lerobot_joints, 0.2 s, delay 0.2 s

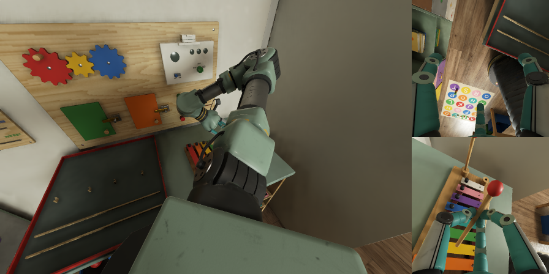R joints 33 111 -58 124 136 -138 -48, 90 -607 176, -64 -36 -68, -50 87 0, 4, tips 0 -17 146, 6 3 146, -5 3 146. L joints 113 19 -104 70 -104 112 -78, 577 117 291, 0 0 -100, 0 -100 0, 142, tips 0 82 147, 71 -41 147, -71 -41 147. Torso joints 248. Base. Head -75 41. Camera 47 -83 591, 20 -72 -66, -96 -27 0
{"right_j1.pos": 32.5, "right_j2.pos": 110.6, "right_j3.pos": -57.9, "right_j4.pos": 123.9, "right_j5.pos": 135.8, "right_j6.pos": -137.8, "right_j7.pos": -48.1, "right_grip.pos": 3, "right_thumb_x.pos": 0.0, "right_thumb_y.pos": -16.8, "right_thumb_z.pos": 146.1, "right_index_x.pos": 6.0, "right_index_y.pos": 3.4, "right_index_z.pos": 145.5, "right_middle_x.pos": -4.6, "right_middle_y.pos": 3.2, "right_middle_z.pos": 146.4, "left_j1.pos": 113.3, "left_j2.pos": 18.9, "left_j3.pos": -104.2, "left_j4.pos": 69.6, "left_j5.pos": -104.1, "left_j6.pos": 112.3, "left_j7.pos": -78.3, "left_grip.pos": 100, "left_thumb_x.pos": 0.0, "left_thumb_y.pos": 82.0, "left_thumb_z.pos": 146.6, "left_index_x.pos": 71.1, "left_index_y.pos": -41.0, "left_index_z.pos": 146.5, "left_middle_x.pos": -71.1, "left_middle_y.pos": -41.0, "left_middle_z.pos": 146.5, "t1.pos": 248.2, "forward.pos": 0.0, "left.pos": 0.0, "turn_left.pos": 0.0, "pan.pos": -74.6, "tilt.pos": 41.4}

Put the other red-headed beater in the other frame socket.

{"right_j1.pos": 21.9, "right_j2.pos": 112.9, "right_j3.pos": -68.6, "right_j4.pos": 119.3, "right_j5.pos": 127.9, "right_j6.pos": -138.6, "right_j7.pos": -46.8, "right_grip.pos": 4, "right_thumb_x.pos": 0.0, "right_thumb_y.pos": -1.4, "right_thumb_z.pos": 138.7, "right_index_x.pos": -12.2, "right_index_y.pos": -7.0, "right_index_z.pos": 132.6, "right_middle_x.pos": 15.4, "right_middle_y.pos": -8.4, "right_middle_z.pos": 131.3, "left_j1.pos": 113.4, "left_j2.pos": 18.9, "left_j3.pos": -104.2, "left_j4.pos": 69.6, "left_j5.pos": -104.1, "left_j6.pos": 112.3, "left_j7.pos": -78.4, "left_grip.pos": 100, "left_thumb_x.pos": 0.0, "left_thumb_y.pos": 82.0, "left_thumb_z.pos": 146.6, "left_index_x.pos": 71.1, "left_index_y.pos": -41.0, "left_index_z.pos": 146.5, "left_middle_x.pos": -71.1, "left_middle_y.pos": -41.0, "left_middle_z.pos": 146.5, "t1.pos": 248.2, "forward.pos": 0.2, "left.pos": 0.1, "turn_left.pos": 0.0, "pan.pos": -74.4, "tilt.pos": 41.5}
